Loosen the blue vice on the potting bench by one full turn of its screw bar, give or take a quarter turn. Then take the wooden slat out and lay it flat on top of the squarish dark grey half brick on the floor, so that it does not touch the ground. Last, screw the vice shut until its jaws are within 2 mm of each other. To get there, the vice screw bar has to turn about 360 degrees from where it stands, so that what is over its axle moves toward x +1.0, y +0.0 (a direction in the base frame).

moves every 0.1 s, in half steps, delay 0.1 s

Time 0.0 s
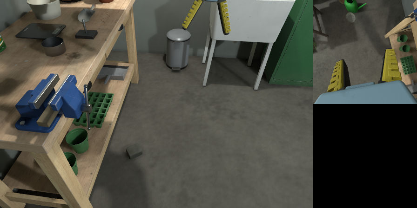C544 R539577405489592463401494514092e534539480

hold
B503500501
B511500503
B523501505
B534501508
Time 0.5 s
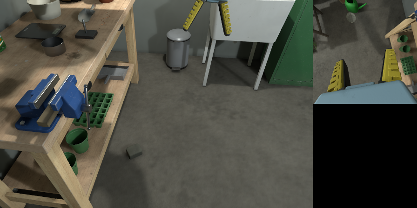C544 R540578401489592463401494514092e534539476

B544500510
B552500512
B559501514
B563500515
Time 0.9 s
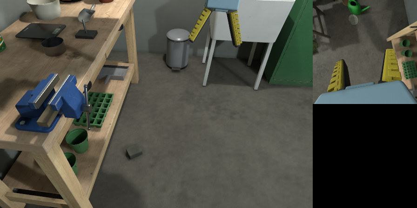C544 R543578382490592463401494510092e535539456

B565498515
B564498515
B563498515
B559497514
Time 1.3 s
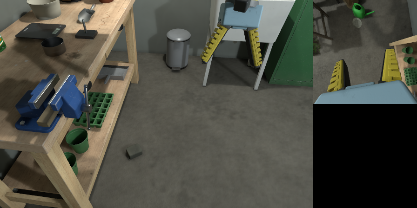C544 R548577357492592462400494506092e537539431

B553496513
B545497511
B535497509
B525497506
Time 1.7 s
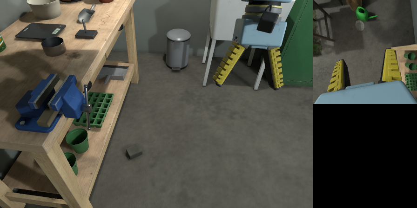C544 R552577339493592462400494502092e537539413

B515499503
hold
hold
hold
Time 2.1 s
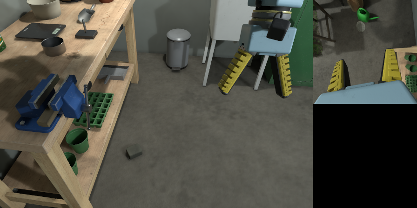C544 R552578336493592462400494502092e538539409

hold
hold
R500514492494498514500
R502528482488494528500
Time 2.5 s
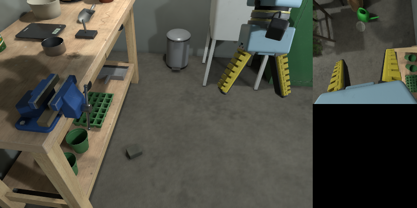C544 R552578335490591461401490501092e539541409

R500536480485494534500e542542515
R495536483483496534500e539542526
R494536489478496532500e529556530
R486536489476498529500e514568528
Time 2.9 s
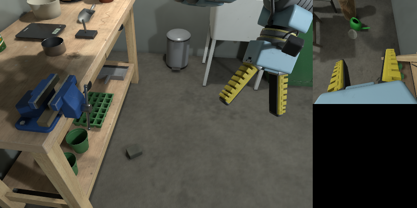C544 R552585332472583451405468500092e545548411

R482536493474500528500e501578527
R473538495471502528500
R466540502471504525500
R462540509471506522500
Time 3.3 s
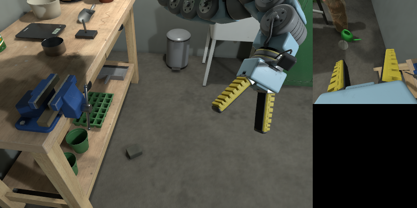C544 R546595330454562436415448511092e545570418

R455544514470508521500e464586526
R447544518470512518500
R440542525470516515500
R433542529469518514500
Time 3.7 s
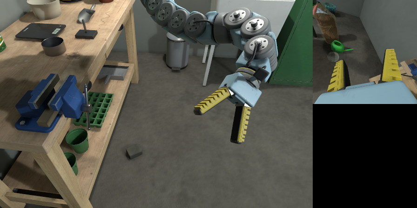C544 R535604334441539429425442530092e536588423

R427544537472520511500
R425542540472524508500
R420540541473528507500
R423538544476528504500
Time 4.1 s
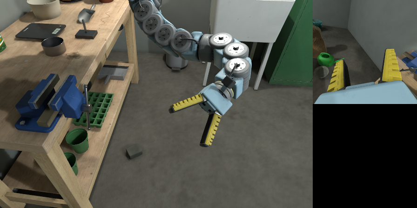C544 R520613342430522432434445551092e527600426

R440528536483522503500
R462516524490516501500
R477510517492512500500
R474514517494510500500
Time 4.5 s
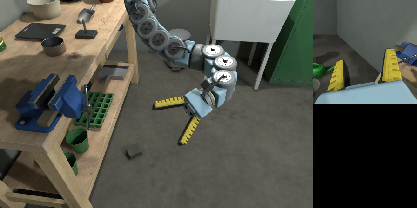C544 R508618349420512441443452567092e521609428

R472514517496510501500e498542510
R472510517493512501500e507550516
R464510524490516498500e508546517
R449518533489520500500e501540518
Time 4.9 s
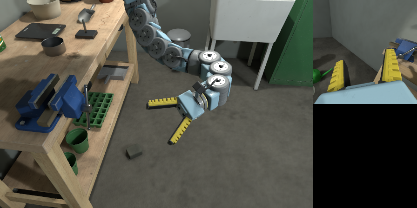C544 R501621353415509448450456574092e520618431

R439522537486522500500e498538521
R436524540486524500500e500532520
R436524543487526501500e501524516
R436524543489528500500e501516513
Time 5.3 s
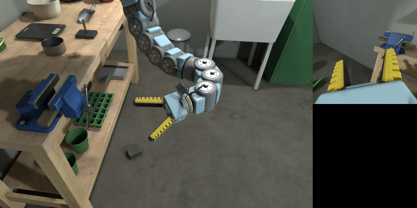C544 R487626362407505463464464586092e520625436

R436522543490528498500e500508508
R436520543490526498500e497504506
R437520542490526498500e497498503
R440520542492526497500e496494499
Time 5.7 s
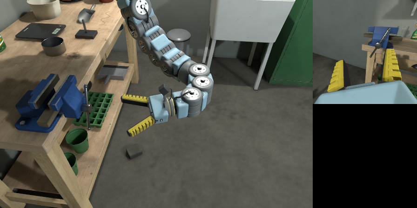C544 R473631372402504481481471594092e519626437

R442518540492526497500e494488494
R457514531496520499500e494490494
R481506513e497496494
R499502501500502500500e500498497
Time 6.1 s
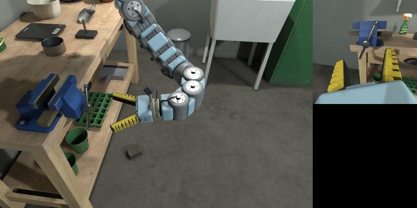C544 R465634378400505494493475597092e518625437

hold
R500500500500500500460
R490498513500500500460
R474494531500500500460e492508538
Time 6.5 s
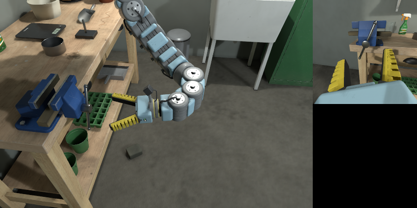C544 R464634379400505495494475597071e517625438

R463494545500500500460e491508551
R461494546500500500460e491508551
R463494542499500501460e492504549
R463494545e492504547
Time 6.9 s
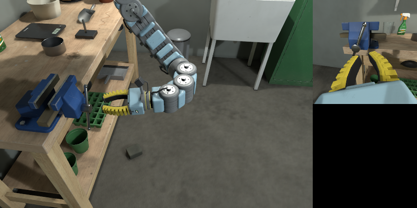C544 R456633387400505494493475597012e516626446

R460488536e488504539
R459484526
R466470514
R479460504
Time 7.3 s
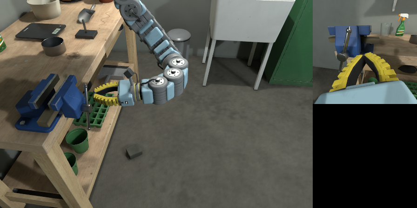C544 R447628394400505495494476597000e513627455

R489442486
R493424462
R494428433
R490450412
